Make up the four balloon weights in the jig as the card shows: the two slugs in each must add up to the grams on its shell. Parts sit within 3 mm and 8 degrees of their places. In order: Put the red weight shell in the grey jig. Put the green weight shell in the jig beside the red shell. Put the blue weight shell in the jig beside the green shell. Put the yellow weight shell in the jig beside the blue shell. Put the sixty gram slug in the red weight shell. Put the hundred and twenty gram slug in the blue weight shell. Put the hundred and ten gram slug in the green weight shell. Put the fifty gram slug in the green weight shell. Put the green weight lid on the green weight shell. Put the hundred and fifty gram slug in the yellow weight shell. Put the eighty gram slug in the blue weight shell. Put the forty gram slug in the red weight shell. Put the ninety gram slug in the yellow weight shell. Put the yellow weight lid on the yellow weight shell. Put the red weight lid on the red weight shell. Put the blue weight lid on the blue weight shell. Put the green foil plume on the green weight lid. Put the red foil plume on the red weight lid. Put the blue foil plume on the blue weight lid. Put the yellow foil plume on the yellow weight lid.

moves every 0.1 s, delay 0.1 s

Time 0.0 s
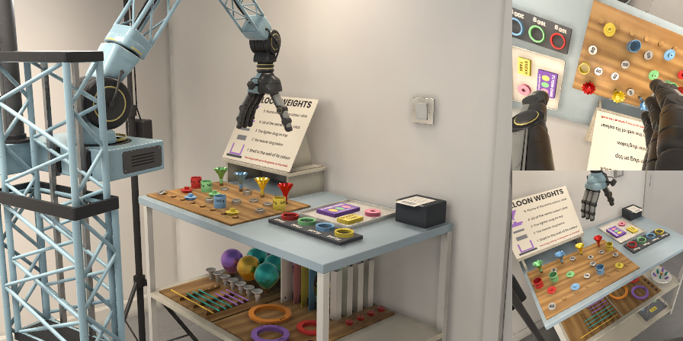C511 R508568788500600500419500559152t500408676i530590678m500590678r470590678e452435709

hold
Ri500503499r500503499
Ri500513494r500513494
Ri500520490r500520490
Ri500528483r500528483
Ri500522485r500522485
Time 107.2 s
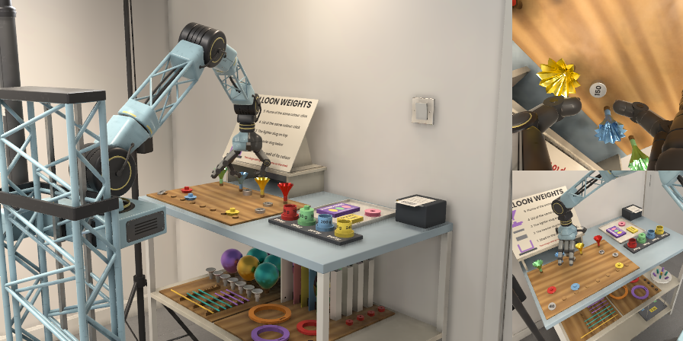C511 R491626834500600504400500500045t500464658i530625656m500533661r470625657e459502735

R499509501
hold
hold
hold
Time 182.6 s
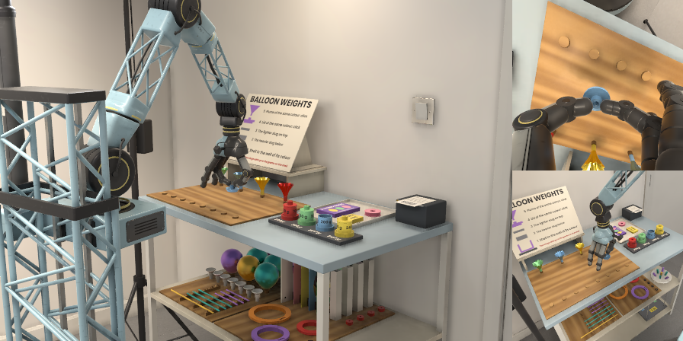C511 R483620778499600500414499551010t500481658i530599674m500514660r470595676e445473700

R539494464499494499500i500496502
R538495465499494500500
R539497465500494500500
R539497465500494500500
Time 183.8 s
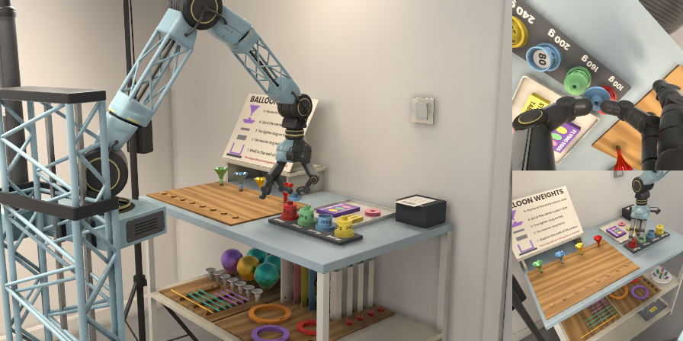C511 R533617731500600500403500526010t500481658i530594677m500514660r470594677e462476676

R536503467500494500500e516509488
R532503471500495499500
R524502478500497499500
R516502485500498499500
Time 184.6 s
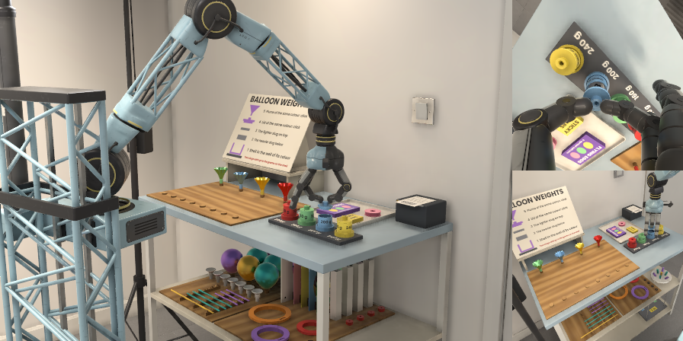C511 R551619714500600500401500516010t500481658i530594677m500514660r470594677e470481670

hold
R500506500500499500500
R500512500
R500513500
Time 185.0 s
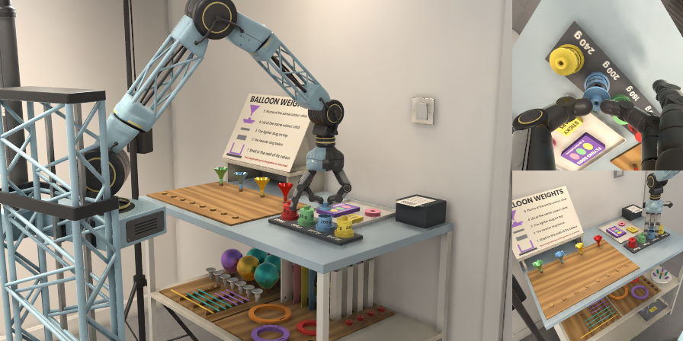C511 R551622714500600500401500515010t500481658i530594677m500514660r470594677e471482670

R500510500
R500508500
R500507500
R500504500
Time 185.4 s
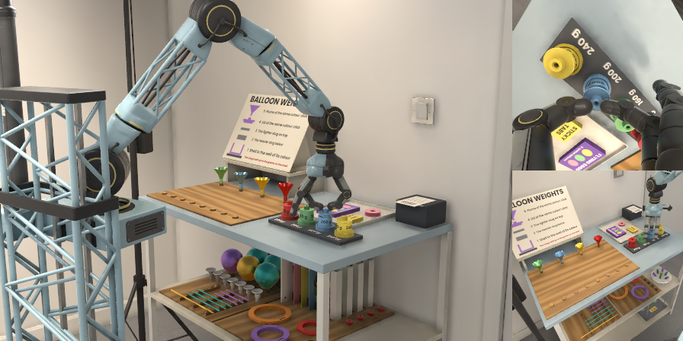C511 R551626714500600500401500515010t500481658i530594677m500514660r470594677e473483671

hold
hold
R500502500t500511493i500501499m500484491r500501500
R500505500t500512493i500500499m500483490
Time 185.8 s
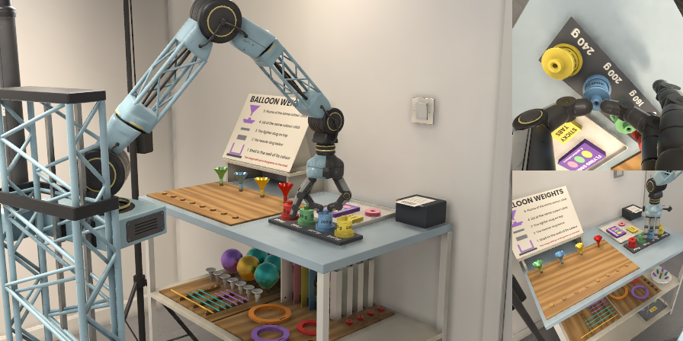C511 R551626714500600500401500515010t500481658i530594677m500514660r470595676e473483671

R501507500
R500509500r500499500
hold
hold
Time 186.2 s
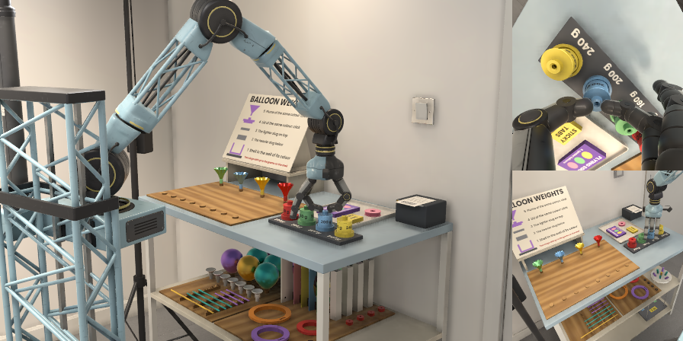C511 R551627714501600500401501515011t500481657i530594676m500515660r470594677e473484671

R500503500
R500499500
R500495501
R500492501
R500493500
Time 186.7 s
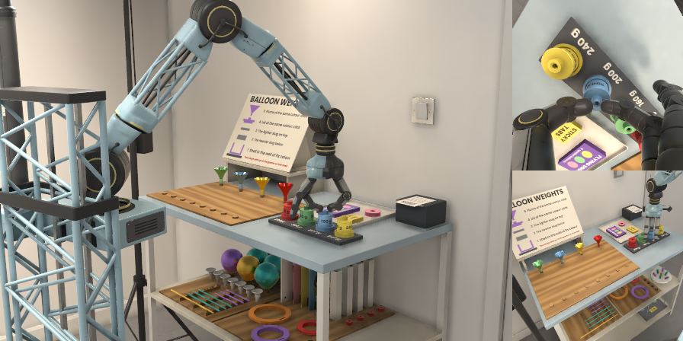C511 R551625715500600500401500515010t500481658i530594676m500514660r470594676e473483671

hold
R500499500
hold
hold
hold
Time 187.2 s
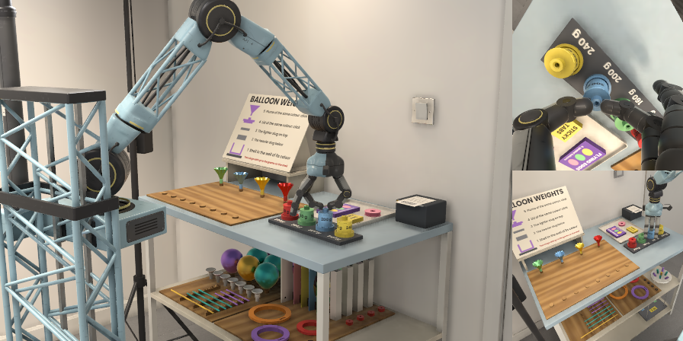C511 R551624714500600500401500515010t500481658i530594676m500514661r470594676e472483670

R500503500
R500507500500500501500
R500506500
hold
hold
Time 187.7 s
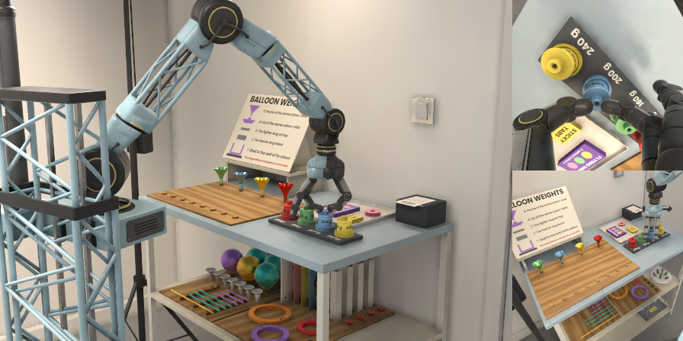C511 R551626714499600500401499515010t500481658i530594676m500514660r470594676e474484671

hold
Rt500506497m500490495
Rt500500499m500499500
Rt500499500m500501500
Rt500499500
Rt500498500m500502500
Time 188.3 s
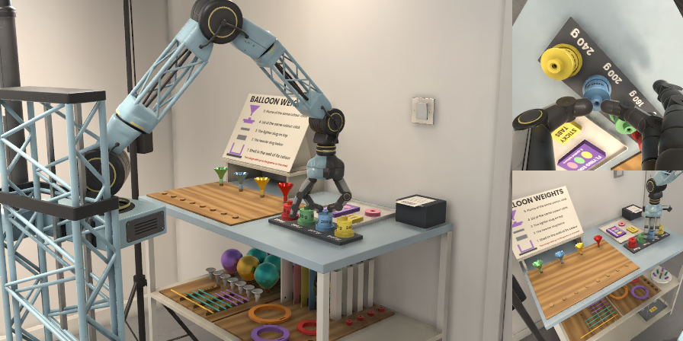C511 R551626714499600500401499515011t500481658i530594676m500515660r470594676e474484671

Ri500502499m500502500r500502499
Rt500495500i500506498m500507500r500506497
Rt500493500i500517491m500509500r500516491
Rt500490500i500520489m500510500r500520488
Rt500489501i500519488m500510500r500519488
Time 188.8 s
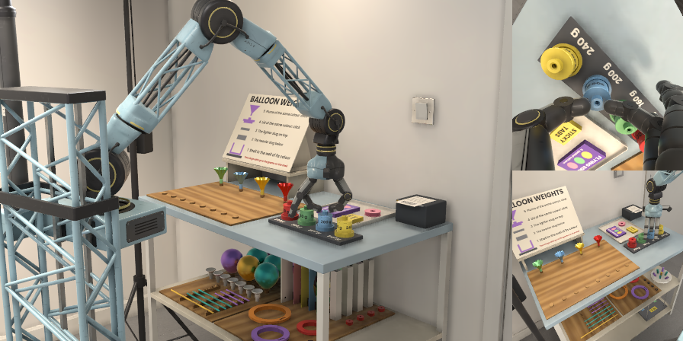C511 R551626714499600500401499515024t500475658i530605671m500522660r470604671e474484671

Rt500491501i500514490m500509499r500515489
Ri500508493m500506500r500510493
Rt500497500i500505496m500503500r500506495
Rt500499499i500503497
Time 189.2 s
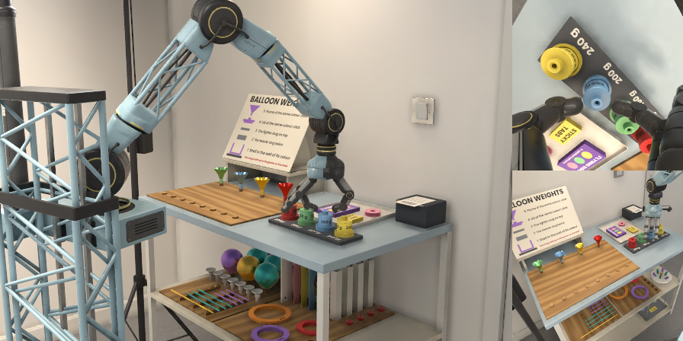C511 R551626714499600500401499515043t500466659i530622660m500532660r470623659e474484671

R499497500
R499492501
R496489507
R491489515500501500500
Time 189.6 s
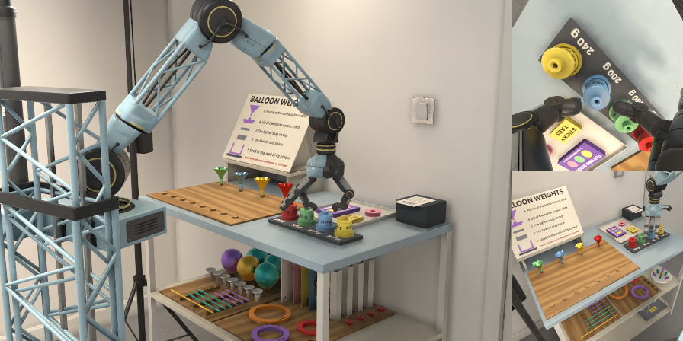C511 R551624715499600500401499516044t500465658i530624657m500532660r470624657e472483671

R484490525500502500500
R479490534500502500500
R475490541500502500500
R473490544500503500500
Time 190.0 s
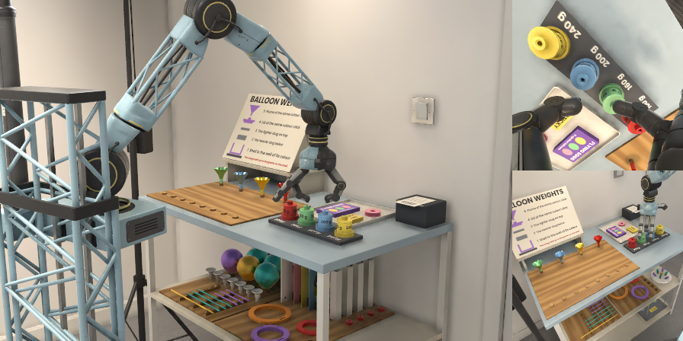C511 R544620727500600500402500518044t500465658i530625657m500532660r470624657e467480677

R472490545500503500500
R472491545500502500500
R473492545500502500500
R473492545500503500500
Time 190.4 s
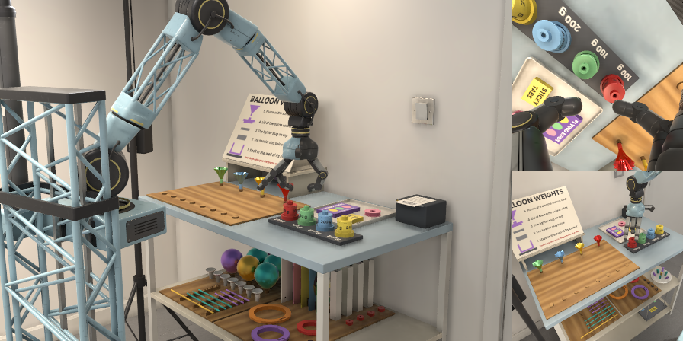C511 R532616747500600500402500522044t500465658i530625657m500532660r470624657e462478686

R472492545500503501500
R472493545500502501500
R473494545500502500500
R472495545500502500500
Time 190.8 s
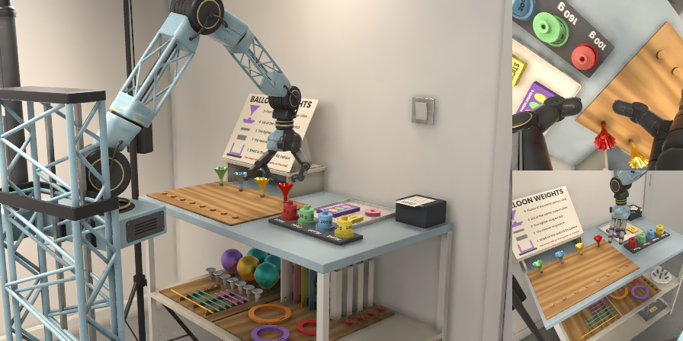C511 R520612766500600499403500526044t500465658i530625657m500532660r470624657e458478695

R472495545501503500500
R473496544501503500500
R473497545500502500500
R472498545500502500500
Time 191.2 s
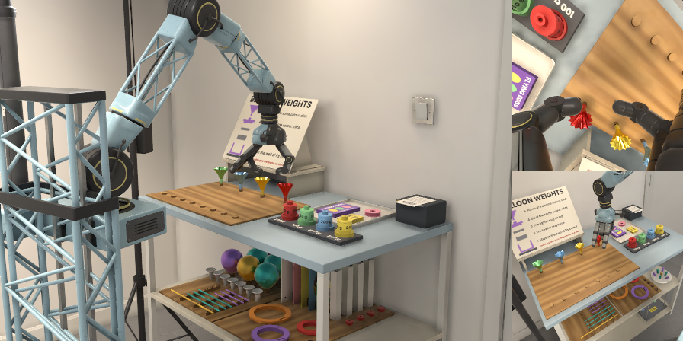C511 R508610786500600500405500530044t500465658i530625657m500532660r470624657e455480705

R472500545501503500500
R472500545501503500500
R473501545500502500500
R473503545500502500500
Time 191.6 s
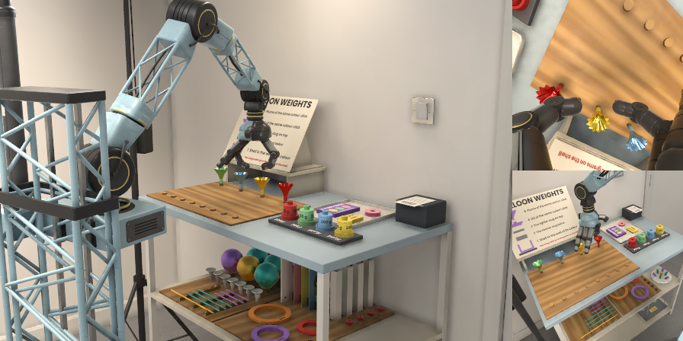C511 R496610806500600500406500534044t500465658i530625657m500532660r470624657e453485717

R473504545501502500500
R472505544501503500500
R472507544
R473508545501502499500
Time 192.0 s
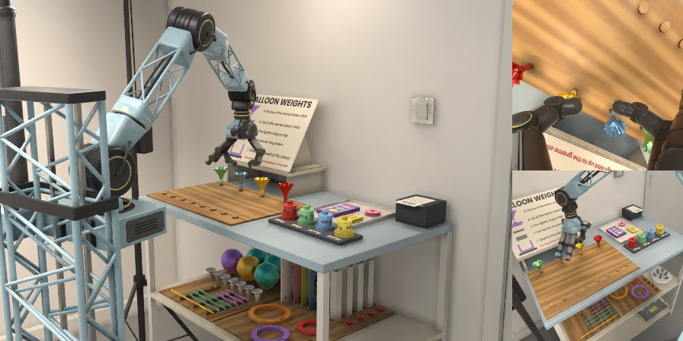C511 R484612826500600499407500538044t500465658i530625657m500532660r470624657e450492730

R473510545501503500500
R472512545500503500500
R472514545500502500500
R472515545501502500500
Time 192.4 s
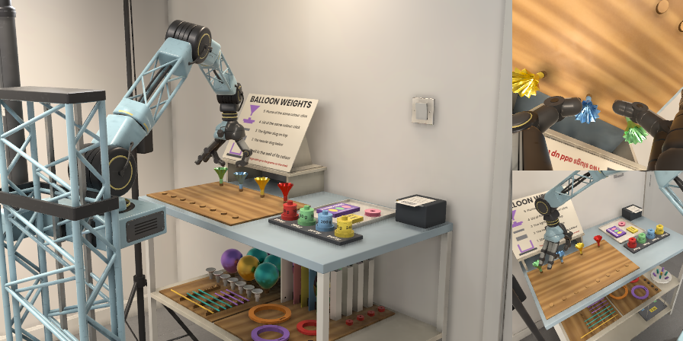C511 R472617846500600499409500542044t500465658i530625657m500532660r470624657e446503745

R474517541501502500500
R478519536501502499500
R483520528501502499500
R489519518
